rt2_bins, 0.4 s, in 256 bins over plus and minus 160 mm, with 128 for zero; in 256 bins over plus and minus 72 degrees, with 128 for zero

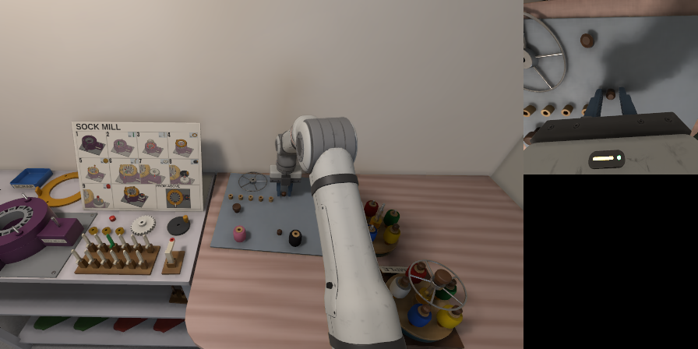R 712 85 21, 0 0 -100, 1 -100 0, 30. Base. Camera 8 152 721, 76 2 -65, 3 -100 0

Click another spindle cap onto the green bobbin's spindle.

0 128 128 128 128 128 128 235 128 128 128
